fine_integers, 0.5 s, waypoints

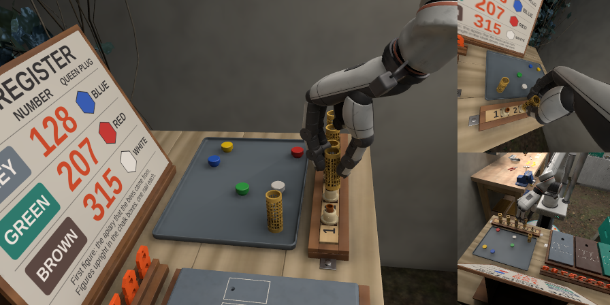R 521 -106 99, 6 -3 -100, 83 -56 6, 13, tips 22 51 176, 34 87 178, 8 84 177, -14 61 79, -31 59 72. Camera 479 542 498, 28 -82 -50, -96 -27 -9
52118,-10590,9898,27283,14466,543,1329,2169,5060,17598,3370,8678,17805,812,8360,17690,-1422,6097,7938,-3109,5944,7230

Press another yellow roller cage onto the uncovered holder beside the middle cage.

52257,-10650,9862,27284,14465,548,0,2301,7762,16600,3050,6969,17207,801,7243,17187,-1473,6076,7936,-3052,5937,7242
